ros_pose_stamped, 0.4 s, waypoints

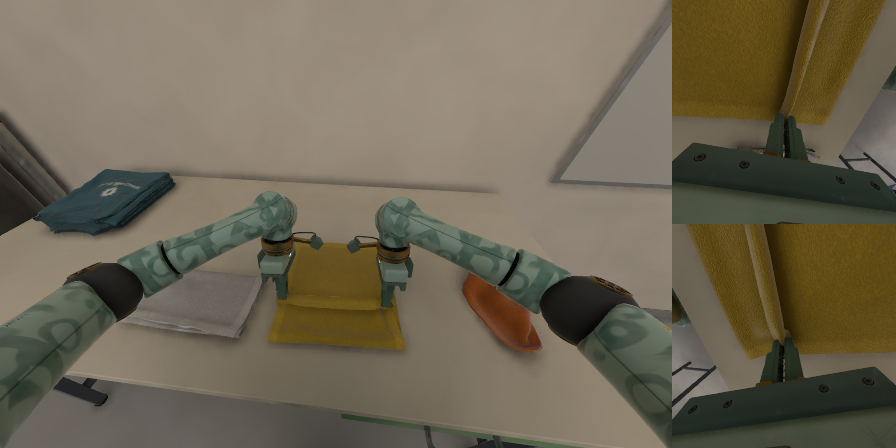R 470 -71 860, -29 -1 -96, 95 7 -29, 4. L 460 176 862, -29 -2 -96, -96 -6 29, 4. Base. Head 7 40. Camera 168 10 1341, 76 9 -64, 12 -99 0
right_pose: {position: {x: 0.4704, y: -0.0714, z: 0.8602}, orientation: {x: -0.676, y: -0.722, z: 0.105, w: 0.103}}
right_gripper: {position: 0.0042}
left_pose: {position: {x: 0.4597, y: 0.1760, z: 0.8616}, orientation: {x: 0.720, y: -0.678, z: -0.098, w: 0.107}}
left_gripper: {position: 0.0039}
base: {forward: 0.0000, left: 0.0000, turn_left: 0.000}
head: {pan: 0.122, tilt: 0.699}

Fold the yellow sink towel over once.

right_pose: {position: {x: 0.4768, y: -0.0705, z: 0.8525}, orientation: {x: -0.675, y: -0.721, z: 0.112, w: 0.108}}
right_gripper: {position: 0.0025}
left_pose: {position: {x: 0.4665, y: 0.1765, z: 0.8548}, orientation: {x: 0.720, y: -0.677, z: -0.106, w: 0.111}}
left_gripper: {position: 0.0020}
base: {forward: 0.0002, left: -0.0002, turn_left: 0.000}
head: {pan: 0.125, tilt: 0.699}
